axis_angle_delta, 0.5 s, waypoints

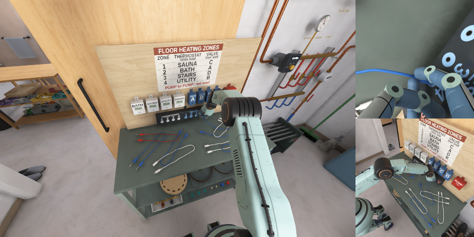R 689 -220 61, 37 0 -93, 93 -1 37, 14, tips 0 28 100, 10 2 145, -7 2 145. Base. Camera 52 186 685, 72 -21 -66, -28 -96 0

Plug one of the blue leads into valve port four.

position: 0.2 0.0 0.0; rotation: -0.07 -0.94 -0.33 0.1; gripper: 2.8; thumb: 0.0 0.0 0.0; index: 1.0 0.5 -0.2; middle: -1.0 0.5 -0.2
base: 0.0 0.0 0.0
